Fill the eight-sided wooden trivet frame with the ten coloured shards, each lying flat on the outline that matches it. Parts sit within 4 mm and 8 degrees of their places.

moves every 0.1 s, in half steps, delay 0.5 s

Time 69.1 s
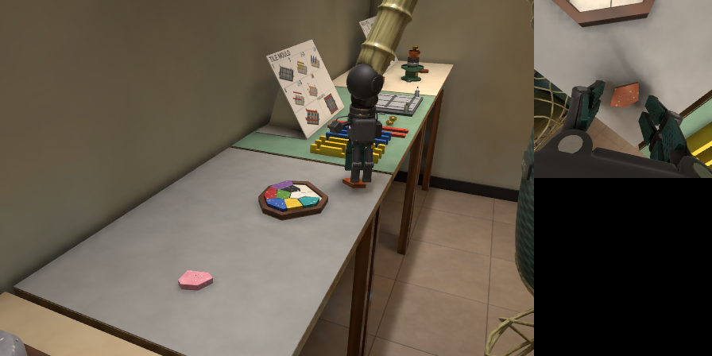C525 R557620520501600499498501600068e611456545

R503516505
R499516502500500500486
R500510500
R500504500500500500487
hold
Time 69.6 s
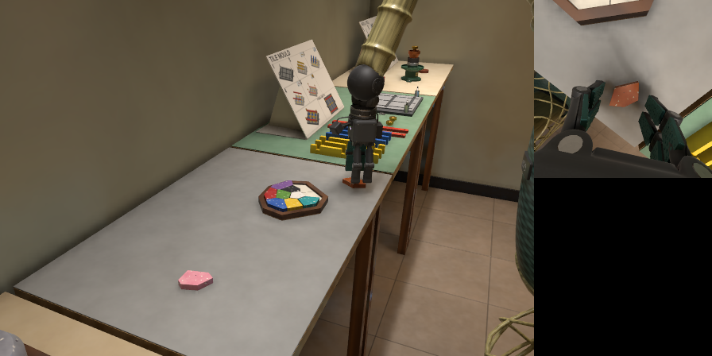C525 R557621521500600500498500600068e610456544

R501500498
hold
hold
R498496499500494500500
R498490499500486500500
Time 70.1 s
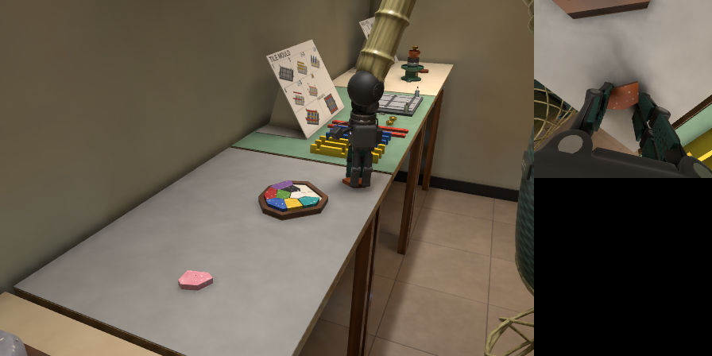C525 R557624521500600500498500600045e605457543

R495480496500470500500e532502518
R489472494500454500500e542506526
R483470495500440500500e540512527
R475472492500430500500e535518530
R469476490500428500500e525522529
R466480489500426500500e513524525
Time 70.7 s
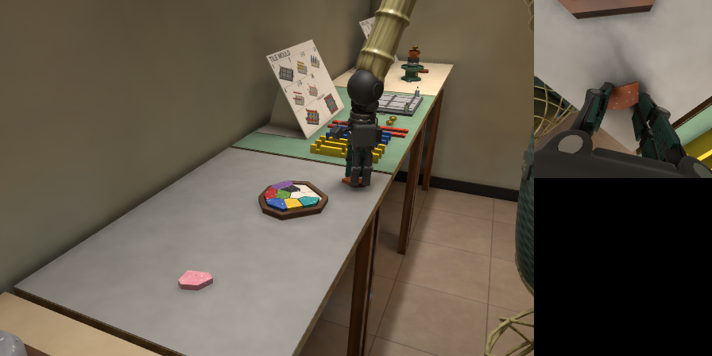C525 R557623521500600500493500600044e607457544

R464484489500426500500e505526523
R462486488500426500500e500526521
R462488488500426500500e496526520
R462490488499428502500e493526517
R462492488499428502500e489526515
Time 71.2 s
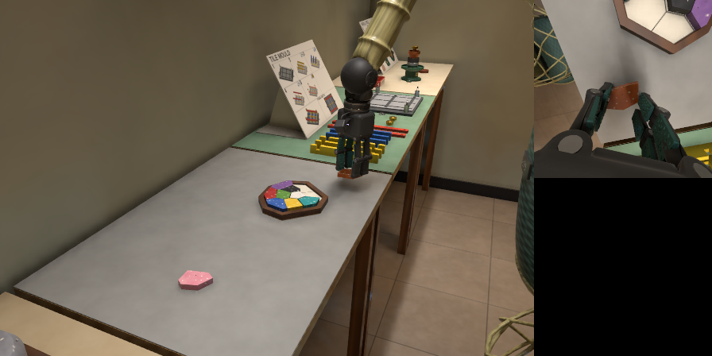C525 R551615519501600500435500576044e617462552

R461494490500426500500e485528514
R462498488500426500500e480526510
R460498487499426502500e480526510
R462498488499426502500e479526508
R462502488500428500500e475526507
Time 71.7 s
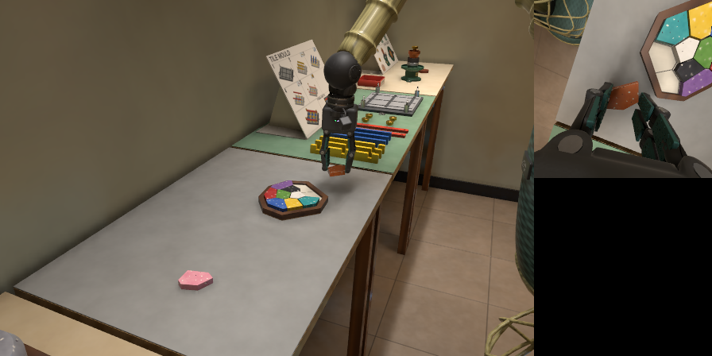C525 R540611516501600500401501515044e615469557

R462504488500428500500e473528506
R460506487499426502500e473528506
R462512488499426502500e471530506
R466516489499428502500e472530504
R475518492500438500500e477528505
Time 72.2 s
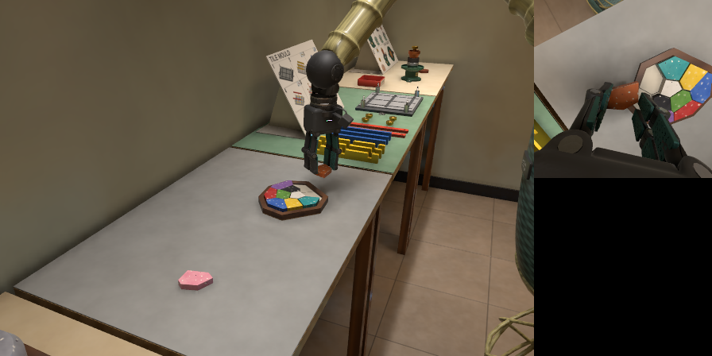C525 R530611513501600500415501447044e608476560

R483518495500452500500
R491514495499470502500
R497508497499484502500
R501504498500494500500
R502500501
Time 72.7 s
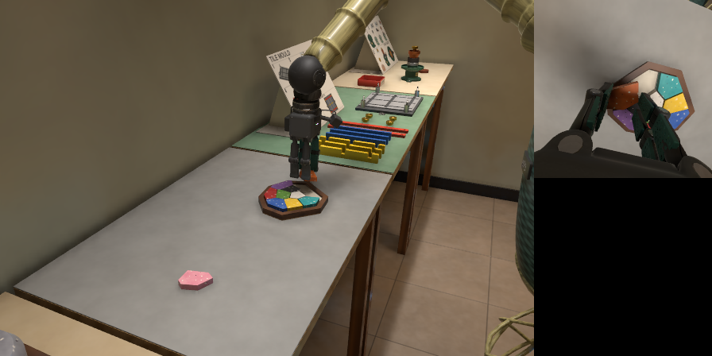C525 R520614510501600500468500405044e601484561

hold
hold
hold
R499502502500502500500
R499504504
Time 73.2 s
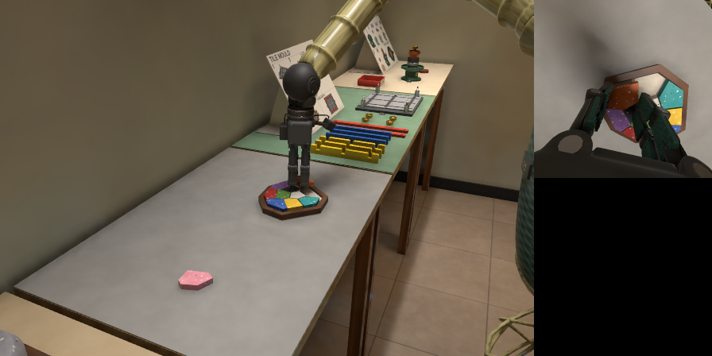C525 R518617509500600500488500401044e599486561

R499504504500502500500
R499504502
R500504500
R499506497
R498508499
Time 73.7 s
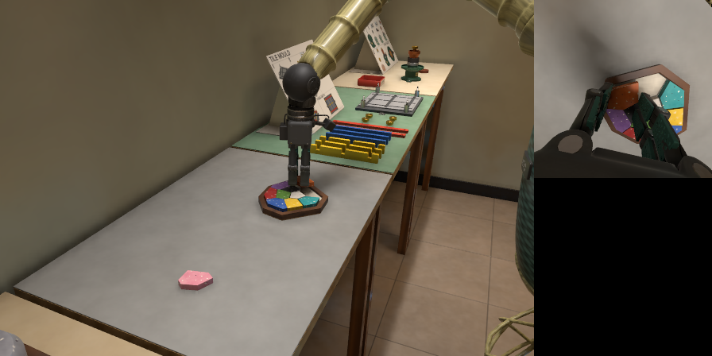C525 R518617510500600500487500401044e599486561

R499506502
R499504502
hold
R498500499
hold
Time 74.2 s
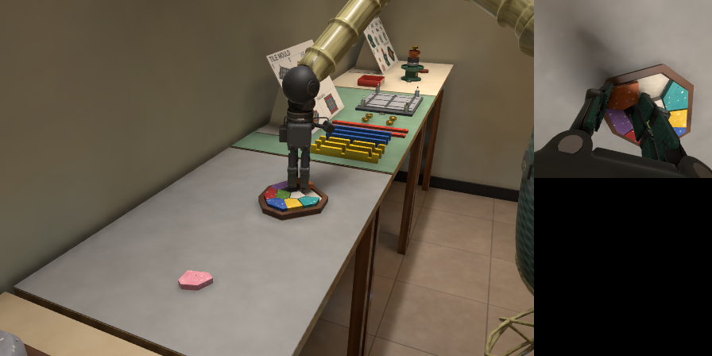C525 R518619510501600500487500401044e598487561

hold
hold
R501500498500500500510
R501500498500500500508
hold
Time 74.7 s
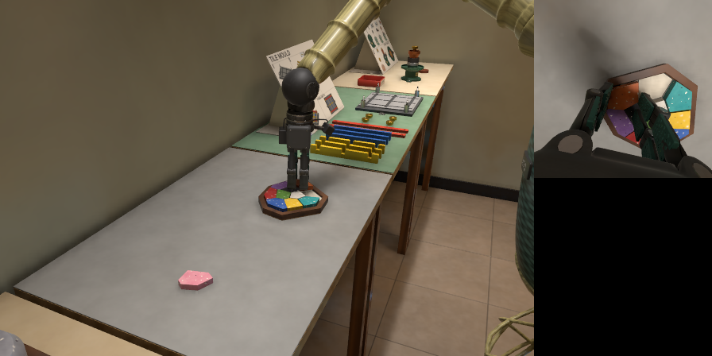C525 R517620510500600500487500401044e598487561

hold
R500494500
R500482500
R497476495
R493474487
R482476465500500500511e480488483
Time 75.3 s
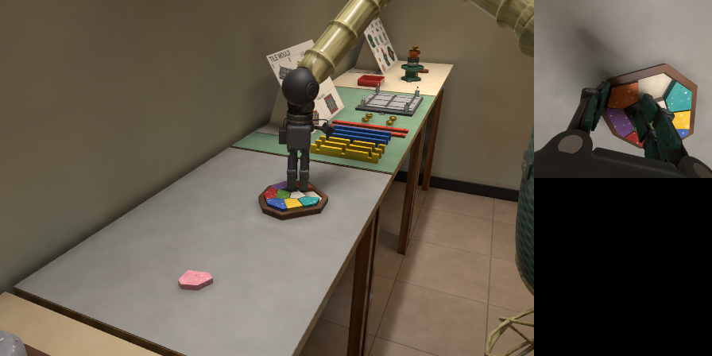C525 R517620510500600500487500401053e598487561

R465476437500502500500e454486467
R452478414e430482449
R444482399501502498500e417484438
R440488391500502500500e411490430
R438494390499502502500e412494426
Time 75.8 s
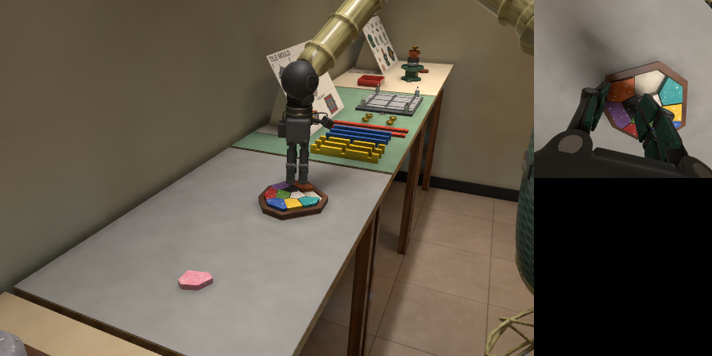C525 R516615508500600500487500401053e599485561

R439498388499502502500e415500425
R436498390500502500500e417506424
R438502390500502500500e420510420
R438504390499502502500e425512418
R438506390e430518417
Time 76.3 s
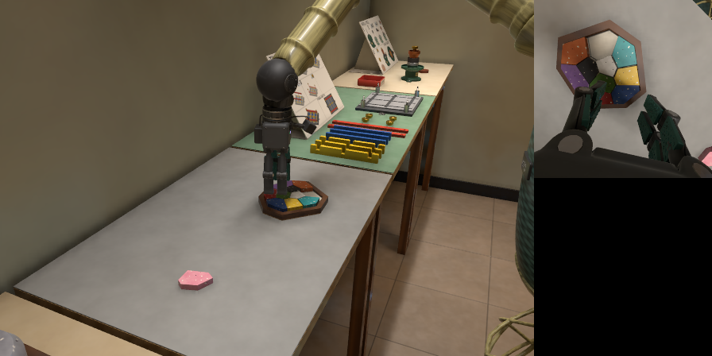C525 R502610483501600500485500401064e580481546

R438508390497502501500e432522416
R438512390497504501500e435528414
R438516390e438532411
R445522401499502502500e445536416
R454524419e455534429
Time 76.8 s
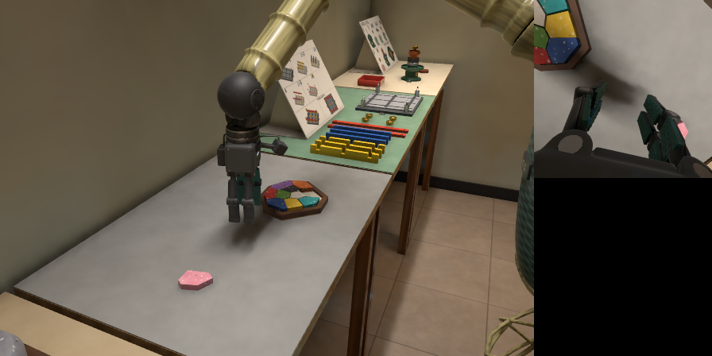C525 R483611449501600501483501401064e553484519

R467522446e469528451
R482520471e483520474
R493514489e493510489
R498506499e498504499
hold
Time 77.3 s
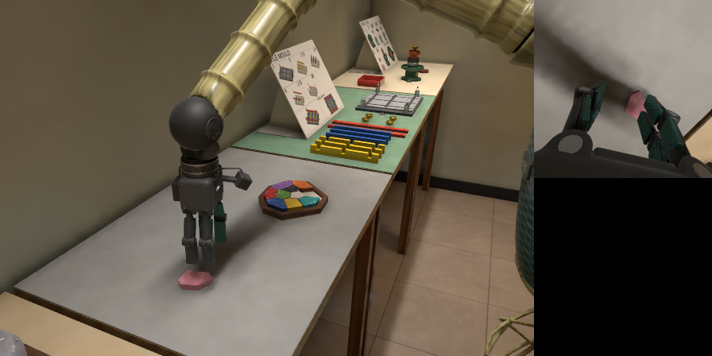C525 R469615423502600500481500402064e539491500

hold
R500500500
R500504500
R500512500
R500516500500500500491
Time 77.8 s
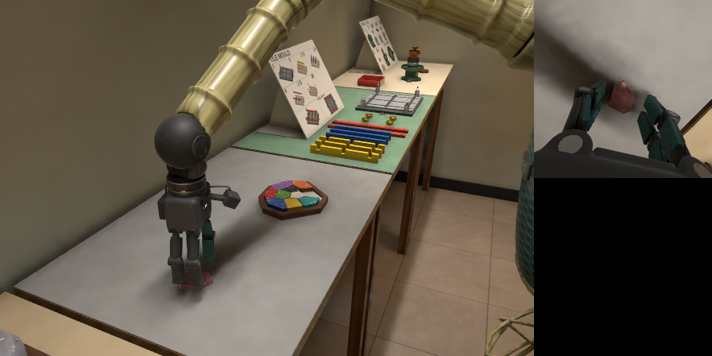C525 R466619417501600500481500402064e534496492

R500518500
R500514500500500500488
R500508500
R500504500502500501486
hold
hold
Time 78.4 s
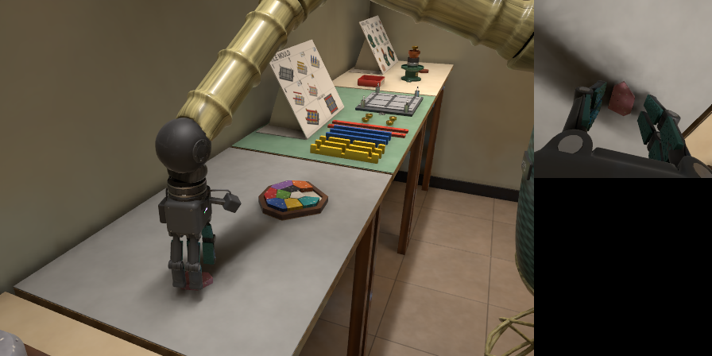C525 R466621417501600500481500402062e534497492

hold
R501494503500502500500
R504482508500504500500
R518470524500508500500
R538462547498516499500e535458549
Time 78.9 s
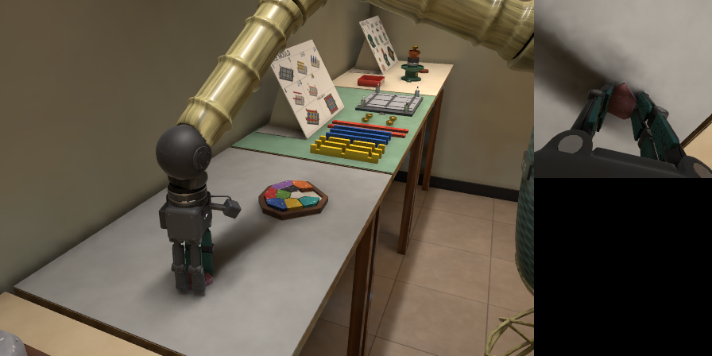C525 R466624417501600500481500402041e533498491

R555462572498524499500e547450565
R565468587500528500500e556444570
R569474593501532498500e560446569
R571480596501532498500e563452568
R573486596501532498500
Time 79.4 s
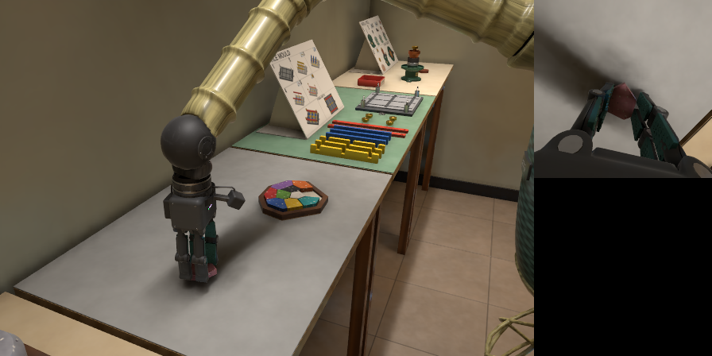C525 R468619421500600500476500403041e535494493

R574490597501532498500
R573494596501532498500
R573496596501532498500e571472562
R572498598501532498500
R572500598501532498500
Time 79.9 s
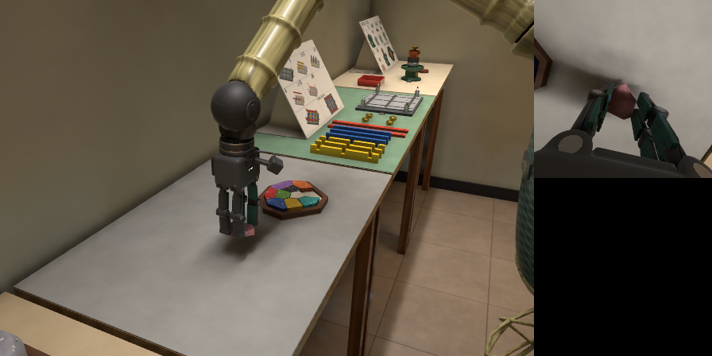C525 R488612448500600500447499415041e554477515

R571504596501532498500
R571510596501532498500e570486551
R565516587501530498500e563494547
R554520574501526498500e547498536
R539520550503518499500e527500521
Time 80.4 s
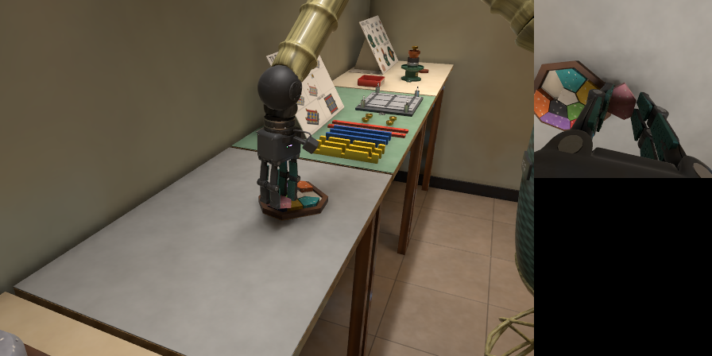C525 R506611472500600499426500433041e570470528

R519518527503510499500e508502507
R507514511
R501506503
hold
hold
